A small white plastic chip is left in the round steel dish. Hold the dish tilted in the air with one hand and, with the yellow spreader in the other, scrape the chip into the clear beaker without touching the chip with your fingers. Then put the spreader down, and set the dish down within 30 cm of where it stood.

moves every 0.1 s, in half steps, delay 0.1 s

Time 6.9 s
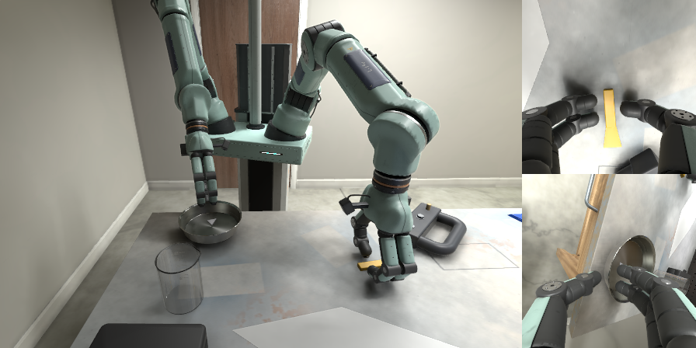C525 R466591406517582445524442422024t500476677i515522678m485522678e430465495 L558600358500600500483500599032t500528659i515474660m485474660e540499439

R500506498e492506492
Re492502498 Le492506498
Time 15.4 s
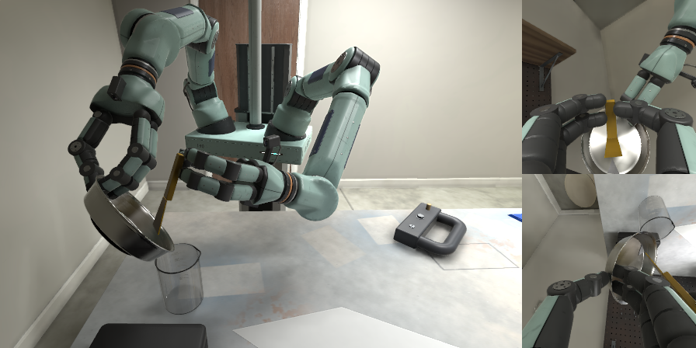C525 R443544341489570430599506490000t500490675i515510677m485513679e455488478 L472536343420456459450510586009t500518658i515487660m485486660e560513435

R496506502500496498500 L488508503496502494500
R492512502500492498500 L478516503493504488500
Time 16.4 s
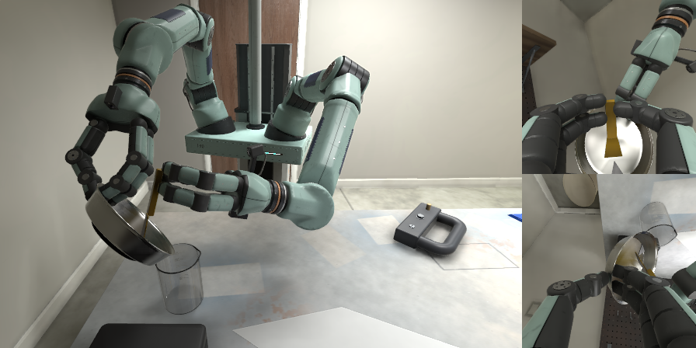C525 R442547341492570429600507496000t500490675i515510677m485512679e452487479 L464542342413463467457522588009t500518658i515487660m485486660e554518433

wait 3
L500500502500498500500
L500502502500496500500
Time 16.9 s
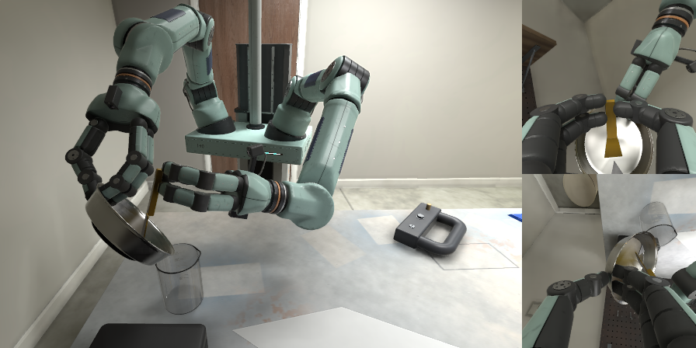C525 R442547341492570429600507496000t500490675i515510677m485512679e452487479 L464542342413463466457522587009t500518658i515487660m485486660e554518433

L500502504500496500500
L498502504500496502500
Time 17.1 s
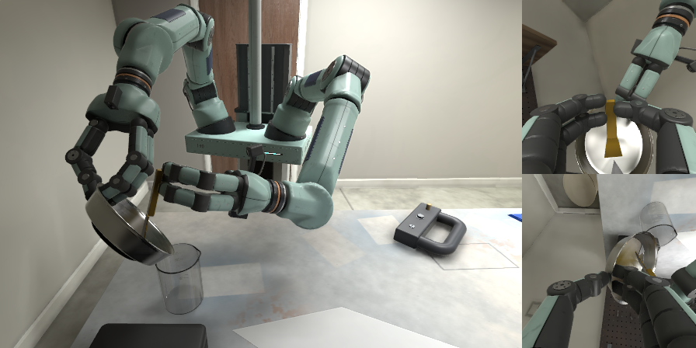C525 R442547341492570429600507496000t500490675i515510677m485512679e452487479 L464542342414463465456522587009t500518658i515487660m485486660e554517433

L500502502
L502506502
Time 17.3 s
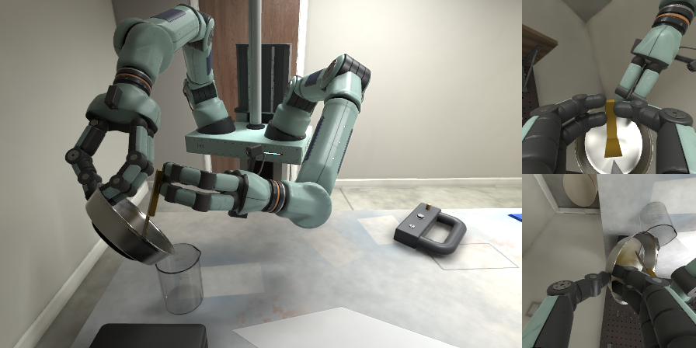C525 R442547341492570429600507496000t500490675i515510677m485512679e452487479 L464542342415462464454522586009t500518658i515487660m485486660e554517433

L504506502
Rt500522489i500478489m500470482
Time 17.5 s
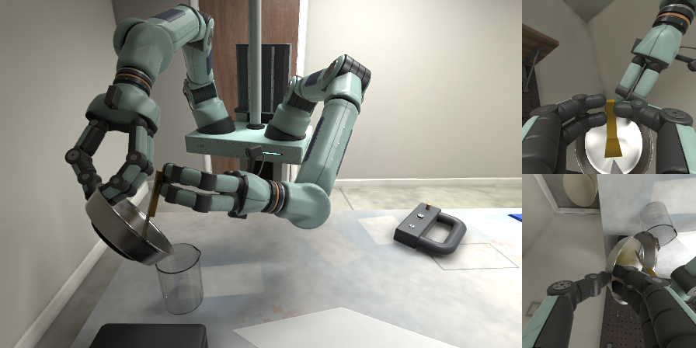C525 R441547341492570429600507496000t500490675i515510677m485512679e452487479 L465543342415463464454522586009t500518658i515487660m485486660e555518433

L502500502
L502500504
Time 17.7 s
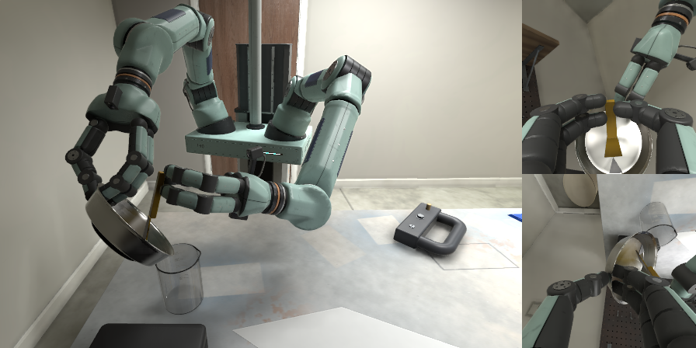C525 R442547341492570429600507496000t500490676i515510677m485512679e452487479 L465543342415462464454522586009t500518658i515487660m485486660e555518433

R500496502 L504498504
L506496504
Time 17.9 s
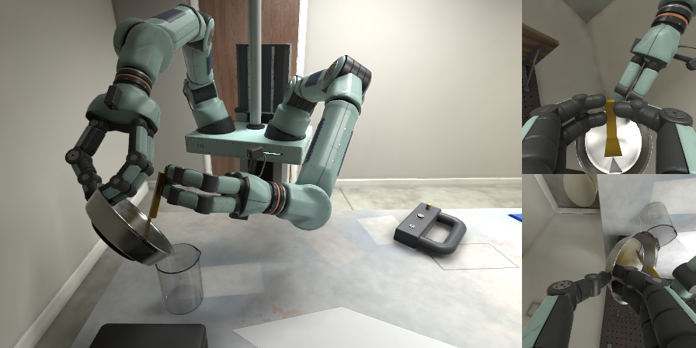C525 R442547341492570429600507496000t500490676i515510677m485512679e452487479 L465543342415462464454522586009t500518658i515487660m485486660e555518433

L508496506
L510496507
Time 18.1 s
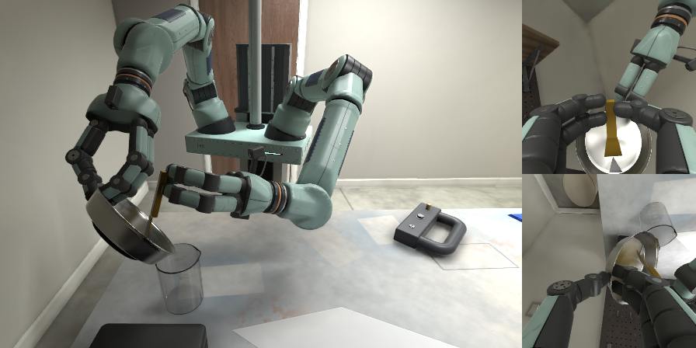C525 R442547341492570429600507496000t500490676i515510677m485512678e452486479 L466543343415462464454522586009t500518658i515487660m485486660e556517433

L510498507
L510498507
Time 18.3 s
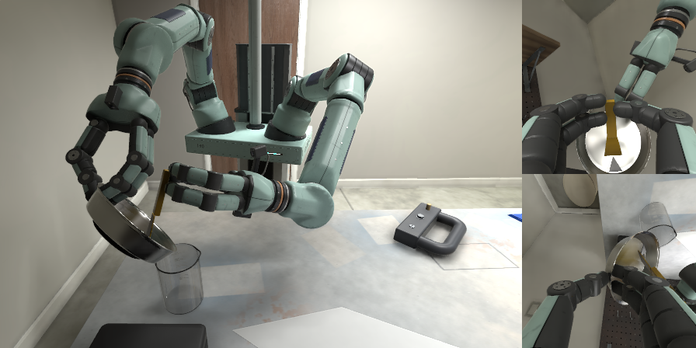C525 R442547341492570429600507496000t500490676i515510677m485512678e452486479 L467542343415462464454522586009t500518658i515487660m485486660e557516434

L512500507
L512500507
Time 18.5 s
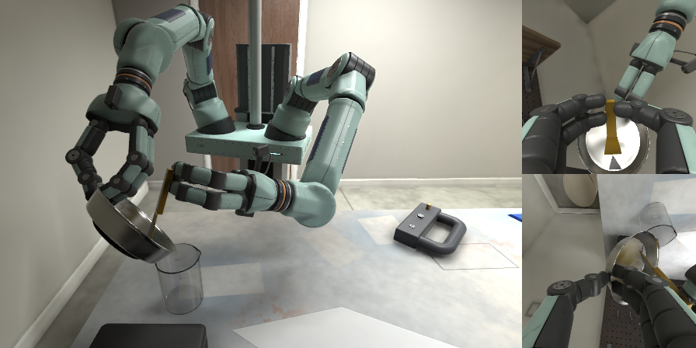C525 R442547341492570429600507496000t500490676i515510677m485512678e452486479 L468542344415462464454522586009t500518658i515487660m485486660e558516434

L512494509
L513488511
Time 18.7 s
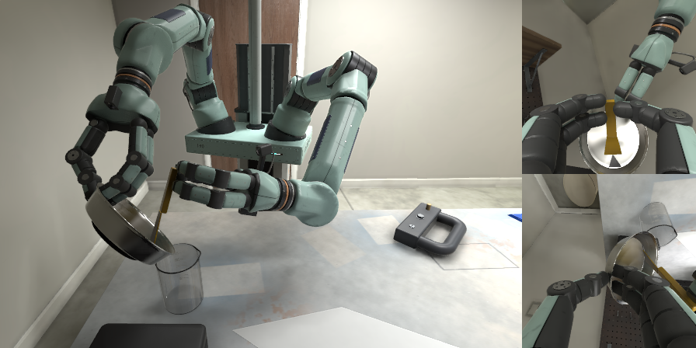C525 R441547341492570429600507496000t500490676i515510677m485512678e452487479 L470542345415462464454522586009t500518658i515487660m485486660e559515435

L508490510
hold
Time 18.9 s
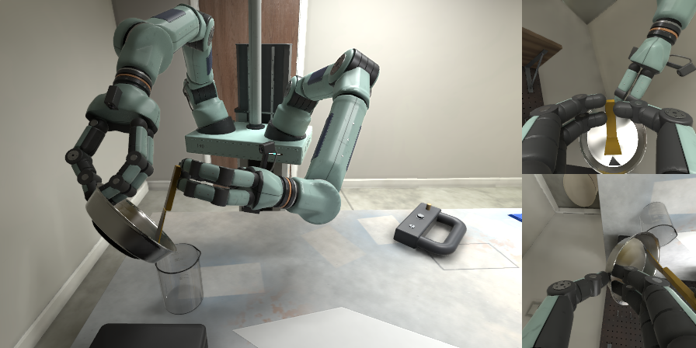C525 R442547341492570429600507496000t500490676i515510677m485512678e452486479 L471541346415462464454522586009t500518658i515487660m485486660e560513435

hold
L500498500
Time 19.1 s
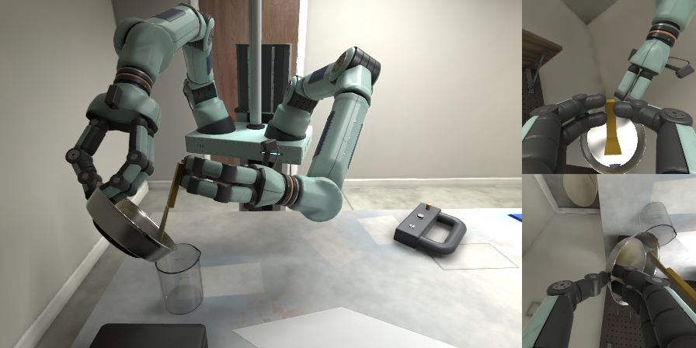C525 R442547341492570429600507496000t500490676i515510677m485512678e452486479 L471541346415463464454522586009t500518658i515487660m485486660e560513435

hold
Ri500479490m500469482
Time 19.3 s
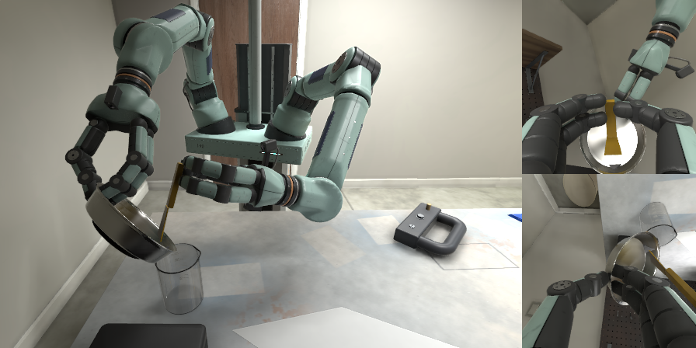C525 R442547341492570429600507496000t500490676i515510677m485512678e452486479 L471541346415462464454522586009t500518658i515487660m485486660e560513435

hold
hold
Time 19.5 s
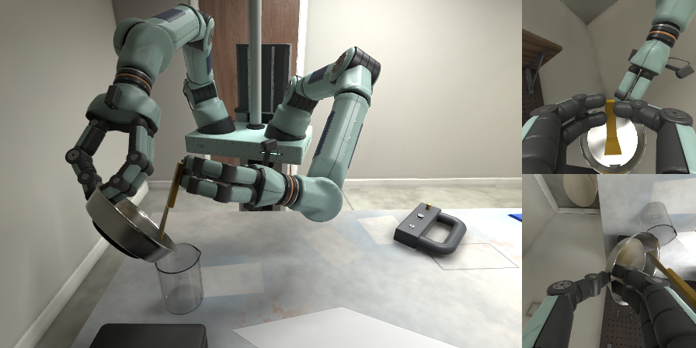C525 R442547341492570429600506496000t500490676i515510677m485512678e452486479 L471541346415462464454522586009t500518658i515487660m485486660e560513435

R496502498 L488508495502496498500
R492504496 L477518489502494496500
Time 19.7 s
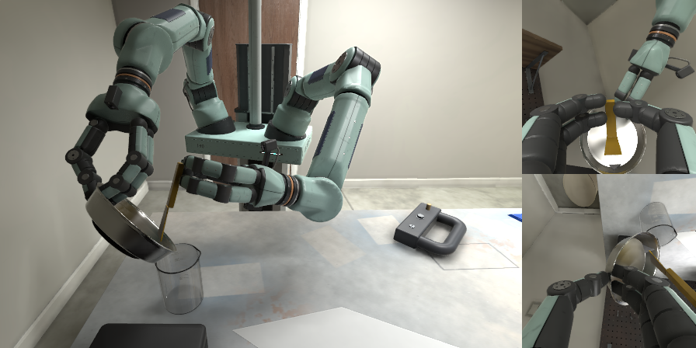C525 R441548341492570429600507496000t500490676i515510677m485512678e452487478 L469542345415464462453522586009t500518658i515487660m485486660e560513435

R492504496 L473522489504492494500
L482518491504492496500
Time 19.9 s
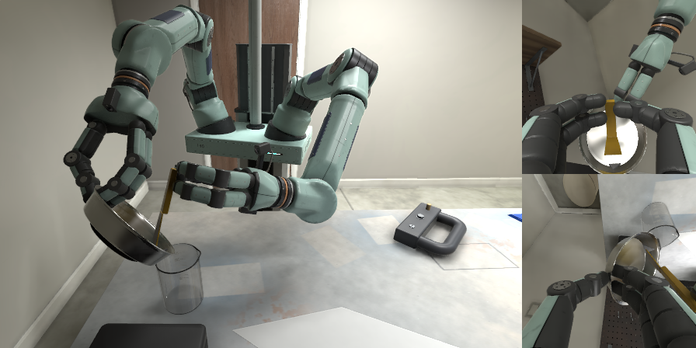C525 R440548341492570429600506496000t500490676i515510677m485512678e451487478 L467544344415465460452522585009t500518658i515487660m485486660e558514435

L490512495
L494510494500498498500
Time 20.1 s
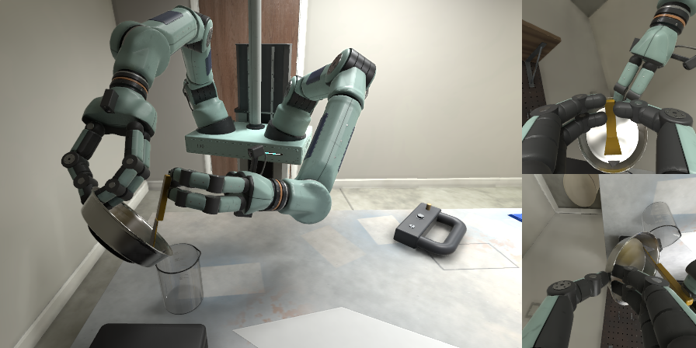C525 R440548341492570429600506496000t500490676i515510677m485512678e451487478 L466546343416466458450521584009t500518658i515487660m485486660e557514434

L498510496
L502508502
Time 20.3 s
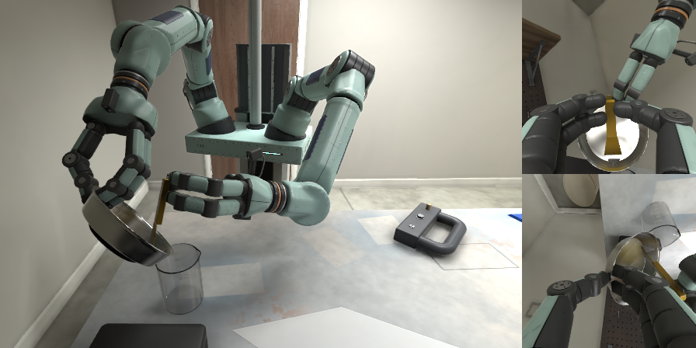C525 R440548341492570429600506496000t500490676i515510677m485512678e451487478 L466547343415467458450522584009t500518658i515487660m485486660e557515434

L506506504
hold
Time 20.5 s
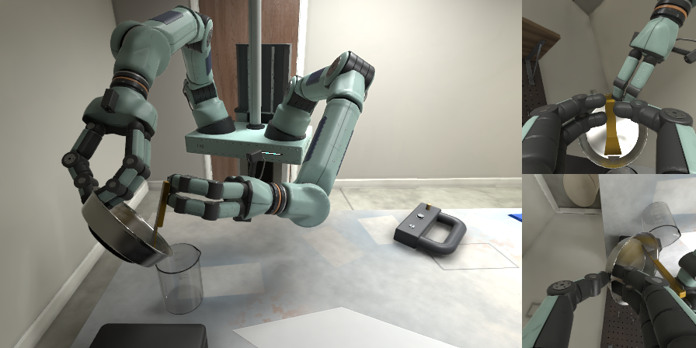C525 R440548341492570429600507496000t500490676i515510677m485512678e451487478 L466548343415467458450522584009t500518658i515487660m485486660e557516434

L504500502
L504500504
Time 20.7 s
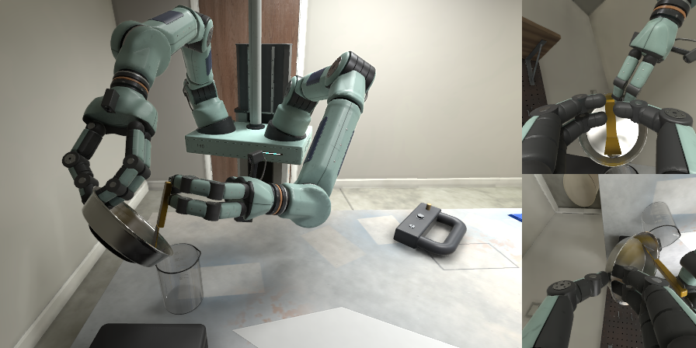C525 R440548341492570429600507496000t500490676i515510677m485512678e451487478 L467548343415467458450522584009t500518658i515487660m485486660e557516434

L506498506
L508498506e498490502
